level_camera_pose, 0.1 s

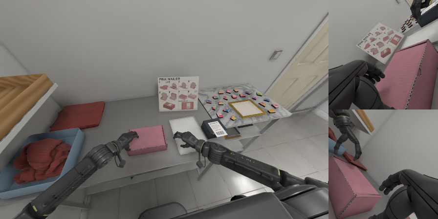R 79 559 310, -49 80 36, -59 -60 54, 50, tips 12 5 105, 20 67 106, 5 68 106, -8 33 56, -18 33 50. L -174 568 303, 12 95 30, -44 32 -84, 65, tips 13 -1 104, 18 -78 105, 3 -79 105, -11 -81 102, -23 -80 90. Base. Camera 1522, 0 71 71, 100 0 0
R520640328451580536441440554050t500500500i500500500m500500500r500500500l500500500 L456642326512595530456532416065t500500500i500500500m500500500r500500500l500500500 B500500500

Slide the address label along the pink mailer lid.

R537640328438570537444428542035t500510500i500495500m500494500 L455642329511596527450529419055t500494500i500505500m500505500r500504500l500505502
